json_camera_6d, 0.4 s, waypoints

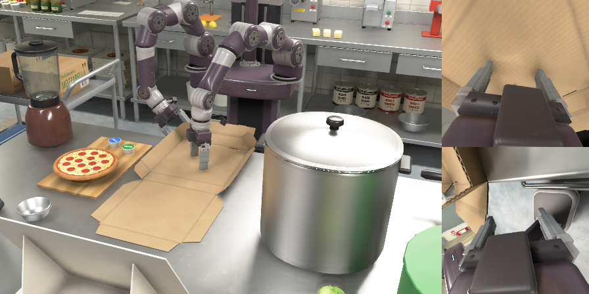R -152 -51 1962, 63 77 10, -70 51 49, 93. L -77 43 1709, -7 90 43, -35 -42 84, 93. Base. Camera 1681, 1 -89 -45
{"right": {"position": [-0.152, -0.051, 1.962], "rotation": [-0.330, 0.378, -0.865, -0.702, 0.514, 0.493], "gripper": 0.093}, "left": {"position": [-0.077, 0.043, 1.709], "rotation": [-0.935, 0.091, -0.342, -0.347, -0.425, 0.836], "gripper": 0.093}, "base": [0.000, 0.000, 0.000]}

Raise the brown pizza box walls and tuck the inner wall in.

{"right": {"position": [-0.164, -0.091, 1.894], "rotation": [-0.223, 0.198, -0.954, -0.845, 0.450, 0.291], "gripper": 0.094}, "left": {"position": [-0.078, 0.050, 1.714], "rotation": [-0.932, 0.090, -0.352, -0.356, -0.420, 0.835], "gripper": 0.094}, "base": [0.000, 0.000, 0.000]}
